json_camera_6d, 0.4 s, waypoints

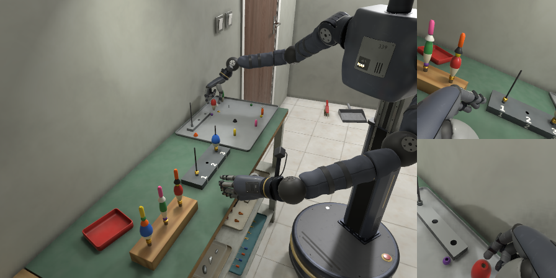R 27 -201 1618, 1 98 19, -100 1 4, 26, tips 15 19 124, 15 75 125, 6 43 75, -10 40 67, -22 39 59. L 104 128 987, -6 1 100, 100 -6 7, 96, tips 15 12 123, 21 -106 124, 4 -106 125, -12 -107 122, -28 -104 102. Base. Camera 755, -5 -84 -54
{"right": {"position": [0.027, -0.201, 1.618], "rotation": [-0.039, 0.186, -0.982, -0.999, 0.006, 0.040], "gripper": 0.026, "thumb": [0.015, 0.019, 0.124], "index": [0.015, 0.075, 0.125], "middle": [0.006, 0.043, 0.075], "ring": [-0.010, 0.040, 0.067], "little": [-0.022, 0.039, 0.059]}, "left": {"position": [0.104, 0.128, 0.987], "rotation": [-0.056, -0.998, 0.003, 0.996, -0.055, 0.065], "gripper": 0.096, "thumb": [0.015, 0.012, 0.123], "index": [0.021, -0.106, 0.124], "middle": [0.004, -0.106, 0.125], "ring": [-0.012, -0.107, 0.122], "little": [-0.028, -0.104, 0.102]}, "base": [0.000, 0.000, 0.000]}

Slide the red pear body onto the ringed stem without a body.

{"right": {"position": [0.027, -0.202, 1.618], "rotation": [-0.037, 0.191, -0.981, -0.999, 0.006, 0.039], "gripper": 0.019, "thumb": [0.015, 0.023, 0.124], "index": [0.015, 0.071, 0.125], "middle": [0.006, 0.043, 0.075], "ring": [-0.010, 0.040, 0.067], "little": [-0.022, 0.040, 0.059]}, "left": {"position": [0.104, 0.128, 0.987], "rotation": [-0.056, -0.998, 0.003, 0.996, -0.056, 0.065], "gripper": 0.096, "thumb": [0.015, 0.012, 0.123], "index": [0.021, -0.106, 0.124], "middle": [0.004, -0.106, 0.125], "ring": [-0.012, -0.107, 0.122], "little": [-0.028, -0.104, 0.102]}, "base": [0.000, 0.000, 0.000]}
